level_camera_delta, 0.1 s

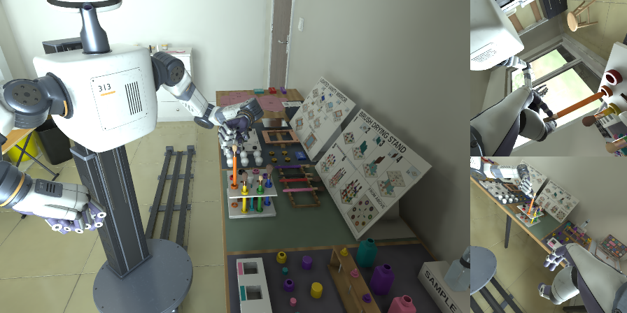R -312 406 429, -6 98 16, 93 0 36, 33, tips 16 23 124, 24 71 125, 6 71 125, -10 40 66, -21 39 59. L -5 448 802, 20 22 -95, 98 3 21, 0, tips 16 -36 124, 17 -58 125, 6 -45 63, -10 -43 56, -22 -42 51. Base. Camera 680, 0 51 86, 100 1 0

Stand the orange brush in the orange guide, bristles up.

R500500500500500500501i500500500m500500500r500500500l500500500 L500504499500500500499t501491497i501508497m500500500r500500500l500500500 B500500500
